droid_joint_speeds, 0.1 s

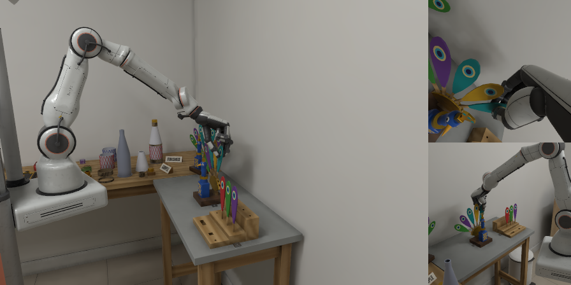R joints 13 14 111 131 -28 -128, 647 -227 238, -7 -36 -93, 95 -32 5, 0, tips 21 56 176, 34 76 177, 9 76 177, -14 61 79, -31 60 72. Torso joints 542. Base. Camera -216 -1137 578, 66 72 -23, 74 -67 0

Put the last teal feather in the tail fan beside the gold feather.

[0.00, 0.00, 0.00, 0.00, 0.00, 0.00, 0.98, -0.001, -0.019, 0.003, -0.003, 0.016, 0.004, 0.002, 0.017, 0.002, 0.000, 0.000, 0.000, 0.000, 0.000, 0.000, 0.000, 0.000, 0.000, 0.00]
